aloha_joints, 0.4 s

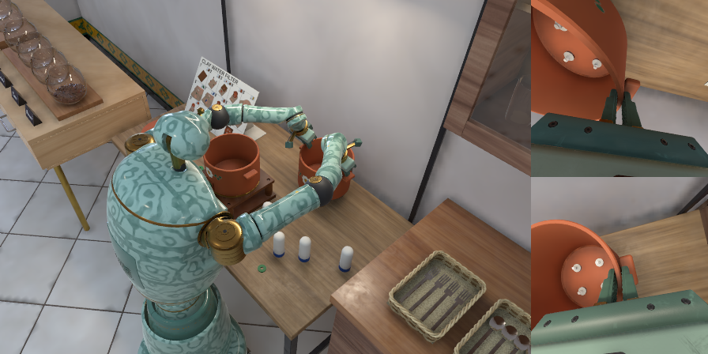R joints 107 12 -111 53 -112 70 27, 734 -124 188, 41 -1 -91, -2 -100 0, 10. L joints 99 7 -92 49 -132 82 -157, 733 88 188, 41 1 -91, -3 100 0, 10. Torso joints 239. Base. Camera -276 -878 1429, 44 54 -72, 77 -64 -1
[1.729, 0.128, -1.599, 0.847, -2.307, 1.426, -2.733, 0.09, 1.874, 0.201, -1.931, 0.929, -1.948, 1.227, 0.479, 0.09, 0.239, 0.000, 0.000, 0.000]

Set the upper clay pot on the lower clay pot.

[1.761, 0.066, -1.805, 0.719, -2.034, 1.286, -2.764, 0.00, 1.795, 0.172, -1.871, 0.823, -1.958, 1.223, 0.380, 0.00, 0.279, 0.000, 0.000, 0.000]
